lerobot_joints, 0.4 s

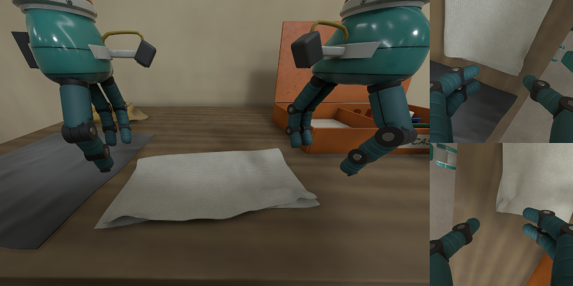R joints 92 66 -70 127 90 -86 64, 376 -154 111, -1 1 -100, 95 30 0, 56, tips 0 -37 145, 12 35 147, -12 36 146. L joints 85 63 -62 126 -92 92 -80, 383 152 111, -1 -1 -100, -95 -32 1, 56, tips 0 37 146, 12 -36 147, -12 -36 147. Torso joints 447. Base. Head 0 28. Camera 196 0 215, 88 0 -47, 0 -100 0
{"right_j1.pos": 91.6, "right_j2.pos": 65.7, "right_j3.pos": -70.1, "right_j4.pos": 127.2, "right_j5.pos": 90.4, "right_j6.pos": -86.2, "right_j7.pos": 64.3, "right_grip.pos": 44, "right_thumb_x.pos": 0.0, "right_thumb_y.pos": -37.0, "right_thumb_z.pos": 145.4, "right_index_x.pos": 11.5, "right_index_y.pos": 35.5, "right_index_z.pos": 146.8, "right_middle_x.pos": -11.5, "right_middle_y.pos": 35.8, "right_middle_z.pos": 146.3, "left_j1.pos": 85.0, "left_j2.pos": 62.7, "left_j3.pos": -61.6, "left_j4.pos": 125.5, "left_j5.pos": -91.8, "left_j6.pos": 92.3, "left_j7.pos": -80.4, "left_grip.pos": 44, "left_thumb_x.pos": 0.0, "left_thumb_y.pos": 37.0, "left_thumb_z.pos": 145.8, "left_index_x.pos": 11.5, "left_index_y.pos": -35.7, "left_index_z.pos": 146.5, "left_middle_x.pos": -11.5, "left_middle_y.pos": -35.6, "left_middle_z.pos": 147.1, "t1.pos": 446.6, "forward.pos": 0.0, "left.pos": 0.0, "turn_left.pos": 0.0, "pan.pos": 0.1, "tilt.pos": 28.0}

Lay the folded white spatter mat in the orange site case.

{"right_j1.pos": 92.1, "right_j2.pos": 63.1, "right_j3.pos": -70.4, "right_j4.pos": 126.8, "right_j5.pos": 89.8, "right_j6.pos": -86.8, "right_j7.pos": 54.4, "right_grip.pos": 45, "right_thumb_x.pos": 0.0, "right_thumb_y.pos": -37.4, "right_thumb_z.pos": 145.4, "right_index_x.pos": 11.5, "right_index_y.pos": 35.8, "right_index_z.pos": 146.8, "right_middle_x.pos": -11.5, "right_middle_y.pos": 36.2, "right_middle_z.pos": 146.4, "left_j1.pos": 87.1, "left_j2.pos": 60.1, "left_j3.pos": -63.4, "left_j4.pos": 118.7, "left_j5.pos": -92.1, "left_j6.pos": 91.7, "left_j7.pos": -72.1, "left_grip.pos": 45, "left_thumb_x.pos": 0.0, "left_thumb_y.pos": 37.3, "left_thumb_z.pos": 145.8, "left_index_x.pos": 11.5, "left_index_y.pos": -36.2, "left_index_z.pos": 146.6, "left_middle_x.pos": -11.5, "left_middle_y.pos": -35.5, "left_middle_z.pos": 147.2, "t1.pos": 445.8, "forward.pos": 0.0, "left.pos": -0.2, "turn_left.pos": 0.0, "pan.pos": 0.1, "tilt.pos": 28.0}
